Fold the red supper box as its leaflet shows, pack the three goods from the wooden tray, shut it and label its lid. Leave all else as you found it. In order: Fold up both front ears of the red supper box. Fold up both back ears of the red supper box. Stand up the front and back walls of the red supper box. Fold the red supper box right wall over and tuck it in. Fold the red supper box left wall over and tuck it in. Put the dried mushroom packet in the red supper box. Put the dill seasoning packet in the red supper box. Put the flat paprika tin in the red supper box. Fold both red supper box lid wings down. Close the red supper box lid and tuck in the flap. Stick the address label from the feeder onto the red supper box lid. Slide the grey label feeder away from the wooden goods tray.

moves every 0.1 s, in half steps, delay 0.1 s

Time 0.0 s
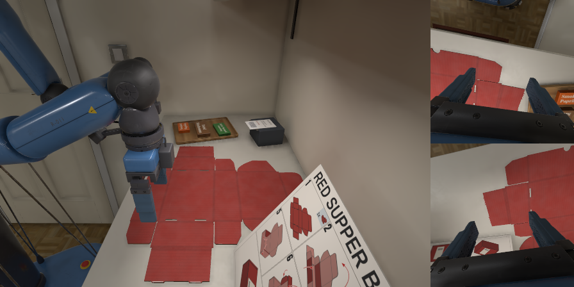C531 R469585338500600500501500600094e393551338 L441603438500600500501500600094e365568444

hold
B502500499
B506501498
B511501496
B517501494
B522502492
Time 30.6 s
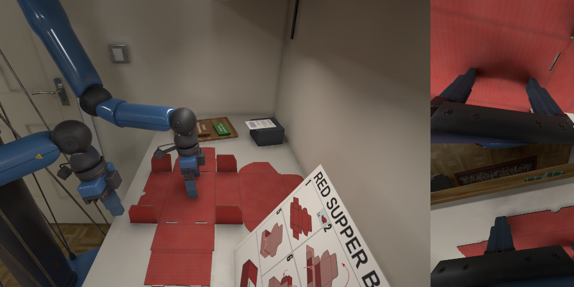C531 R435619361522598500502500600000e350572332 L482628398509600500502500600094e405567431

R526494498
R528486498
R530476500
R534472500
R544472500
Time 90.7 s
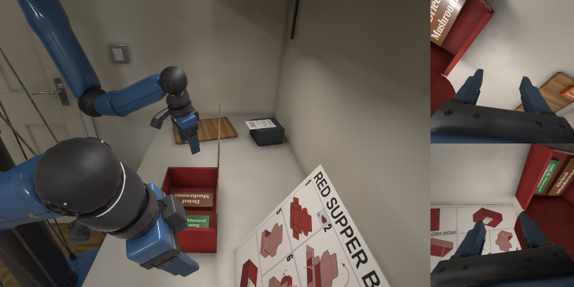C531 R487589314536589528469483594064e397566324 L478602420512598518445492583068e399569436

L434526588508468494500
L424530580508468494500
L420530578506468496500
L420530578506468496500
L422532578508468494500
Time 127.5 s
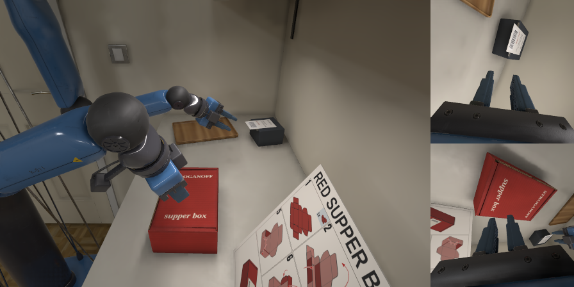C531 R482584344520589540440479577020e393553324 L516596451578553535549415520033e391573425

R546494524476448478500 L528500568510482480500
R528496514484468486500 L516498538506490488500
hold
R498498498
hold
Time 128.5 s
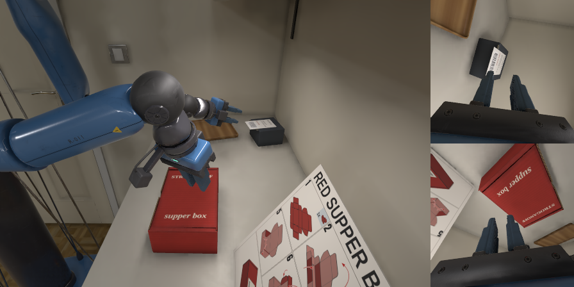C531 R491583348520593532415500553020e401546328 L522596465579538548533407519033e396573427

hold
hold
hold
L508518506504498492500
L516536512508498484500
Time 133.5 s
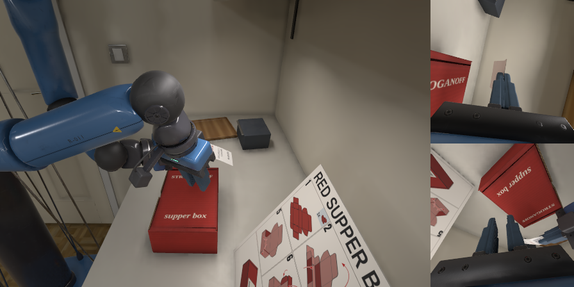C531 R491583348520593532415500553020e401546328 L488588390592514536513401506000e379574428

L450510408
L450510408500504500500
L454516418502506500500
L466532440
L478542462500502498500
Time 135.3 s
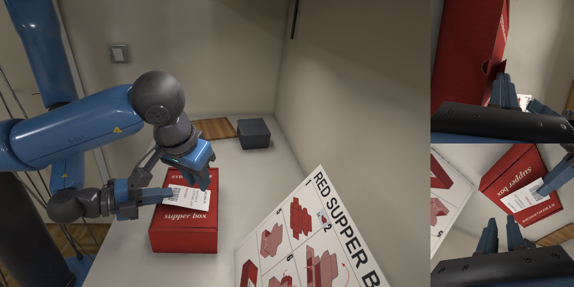C531 R491583348520593532415500553020e401546328 L471605364594514532513401505000e386573416

R502552552
R502570566
R502574564
R500570544
R500560520
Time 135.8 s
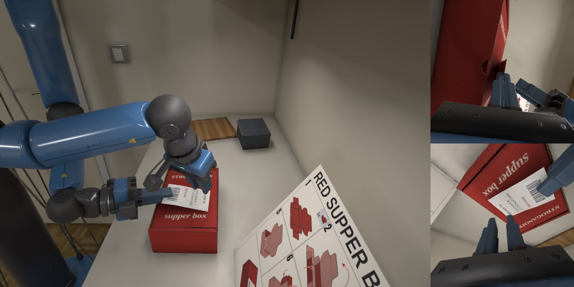C531 R492597361519593532415500553020e401547334 L471604364594514532513401505000e386573416

R500546504
R500532500
R500516498
hold
hold
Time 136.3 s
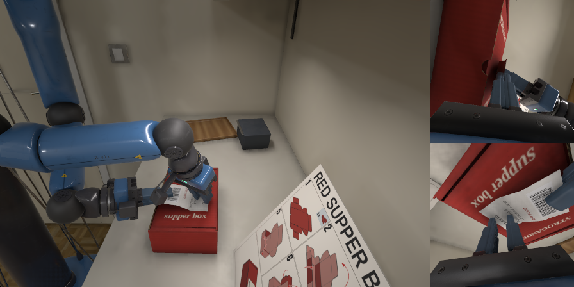C531 R492608364520593532415500553019e401546335 L471604364594514532513401504000e386573416

L500500500
L500500500
hold
hold
L500500500500500500500
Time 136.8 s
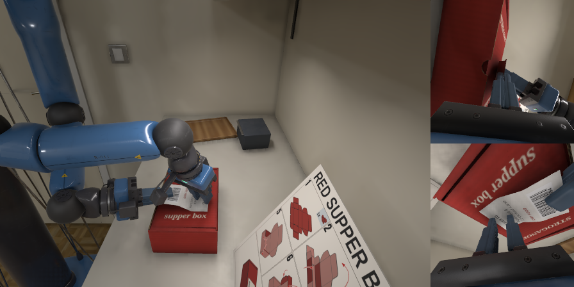C531 R492608364520593532415501553019e401546335 L471605364594514531513401504000e386573416

hold
hold
hold
L500500500498500500513
hold
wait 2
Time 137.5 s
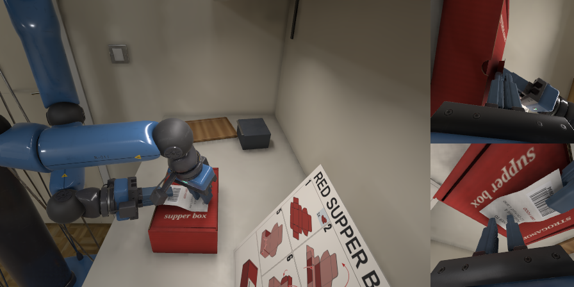C531 R492608363520593532415501553020e401546335 L471605364594514531513401504012e386573416

L502500500
hold
L500500500
L496496500
L488494498
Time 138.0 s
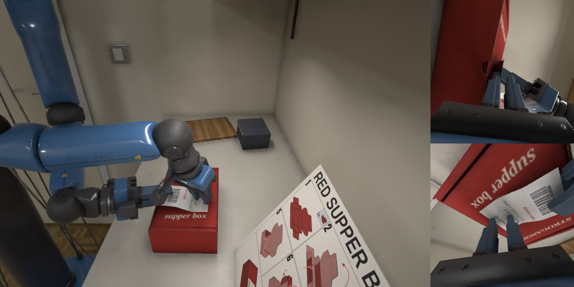C531 R492608363520593532415500553019e401546335 L471604364594514531513401504013e386573416

L466494500
L448496504
L440502518
L446512532
L470528536
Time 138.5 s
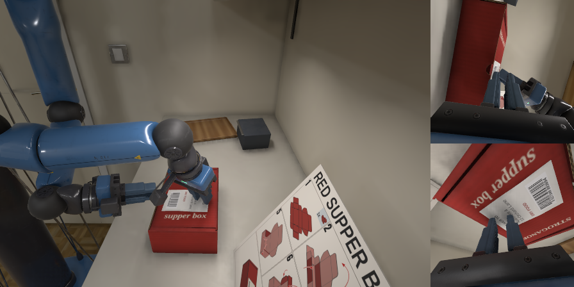C531 R492608363520593532415500553019e401546335 L459604367594514531513401504013e383574421

L496540534500498500500
L510546528
R496506500 L514542520
R484506500 L518526508
R470506500 L520510502
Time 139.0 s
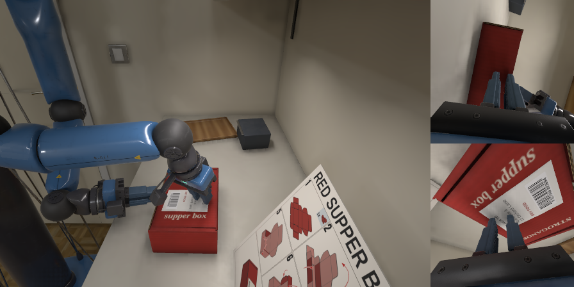C531 R491608363520593532415501553020e401546335 L459614374594514532513401504013e382574426

R462506500 L512502500
R460506500
R464506500
R464506500
R464506500
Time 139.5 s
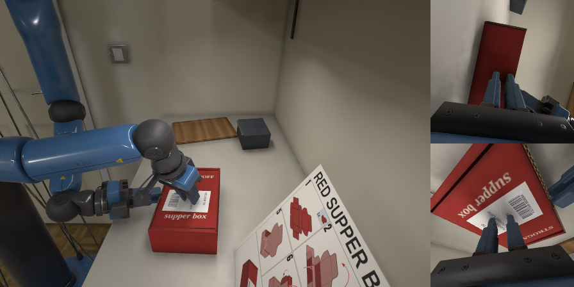C531 R483608364521593532415501553020e392554335 L461615374594514532513401504013e382574424

R462506500
R462506500
R464506500
R476506500
hold
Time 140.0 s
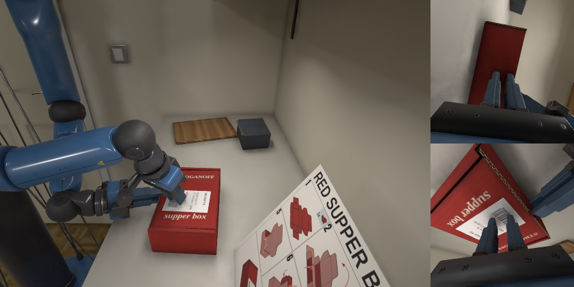C531 R474608364521592532415502553020e383560334 L461615374594514532513401505013e382574424

hold
hold
R504464496500500504540 L474478504500500500537
R512422486 L448454512
R528398468 L450432532
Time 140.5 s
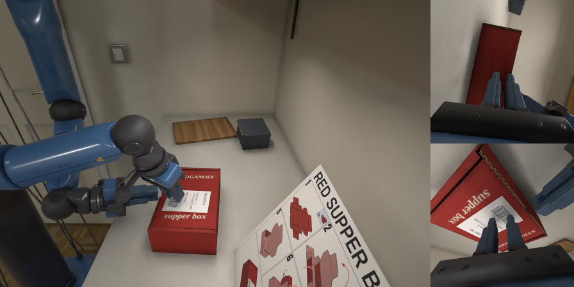C531 R475603363520593532415500553020e384560334 L457612375594514532513401505013e382574426

R534402452 L468416550500500500500
R536414450 L482422552
R530434456 L490438542
R518466472 L496464524
R506490490
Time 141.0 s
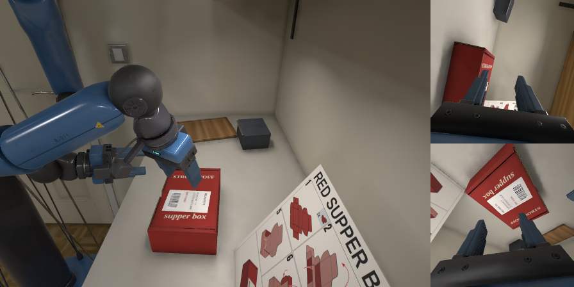C531 R483581352520593532415500553060e395552330 L451593386594515531514401505050e378572444

hold
L498498500
L502498506498500500500
L526500532484494502500
L552500558470488504500
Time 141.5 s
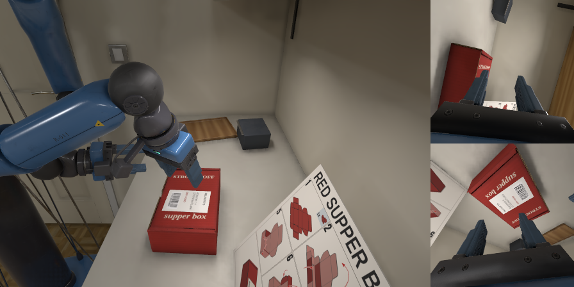C531 R483581351519593532415500553060e396551330 L452593387594515532514401507050e378571445

L568502576460486504500
L574506584456486506500
L574512586454484506500
L572518586454484506500
L570526586454484506500
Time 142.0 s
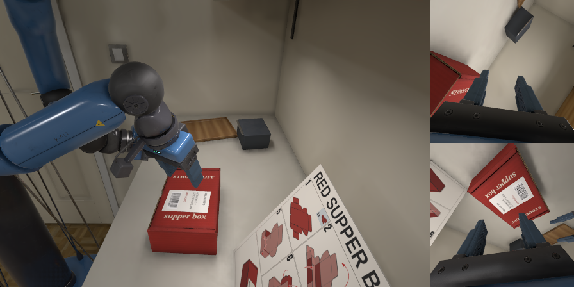C531 R483581351519593532415500553060e396551330 L471595409587534535515412546050e364569445

L570532586452484504500
L570534586452484504500
L570534586454482506500
L570534586454482506500
L570536584454484506500
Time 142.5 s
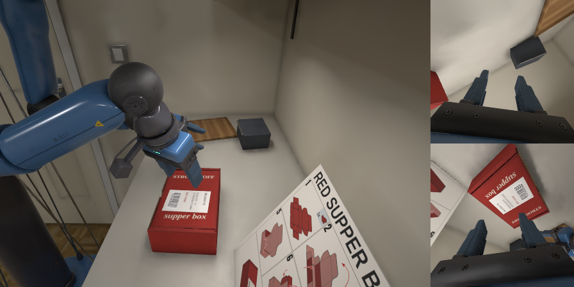C531 R483581351519593532415500553060e396551330 L491604432580553529509441581050e363572429

L568534584454484506500
L568534584454484506500
L570534584454484506500
L568530582456484506500
L558526572462486504500
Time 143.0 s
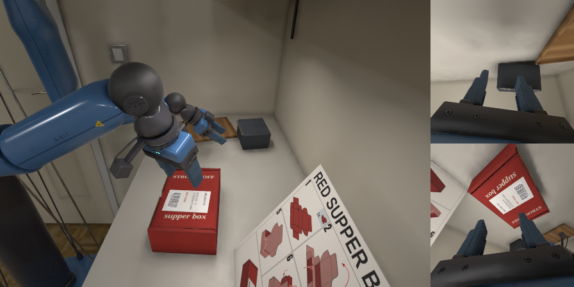C531 R483581351519593532415500553060e396552330 L510614455573567514498482598050e387574426

L546520556470488504500
L524510530482492502500
hold
L496500500500500500500
hold
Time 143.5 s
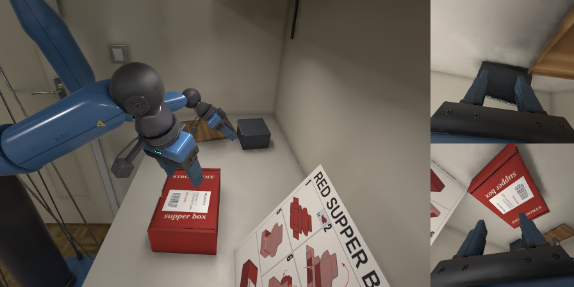C531 R483581351519593531415500553060e396551330 L518617465571571506491500600050e402571432

hold
L512508500
L524516502
L528516502
L528514502
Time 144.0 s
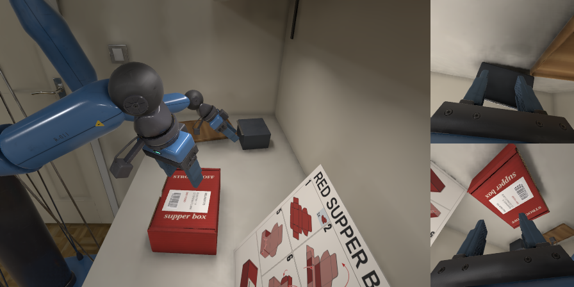C531 R483581351519593532415500553060e396551330 L522619465571571506491500600050e405570433

L526508504500498500500
L530500508
L532498508500496500500
L540498510
L546502512500498498500
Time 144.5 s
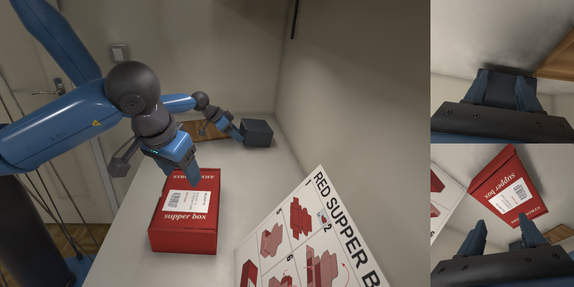C531 R482580351520593532415500553060e396551330 L526621466569571508488500599050e411568435

L550502514500496498500
L552504516500494498500
L548500516502494498500
L542498514502494498500
L540496512500496498500
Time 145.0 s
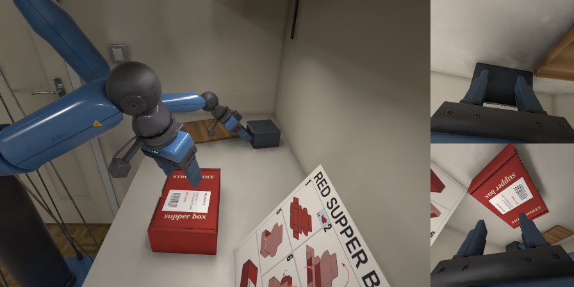C531 R482581351519593532415500553060e396552330 L535622469569571511484500599050e419565437

L542492512500496498500
L504504502500500500500
hold
hold
hold
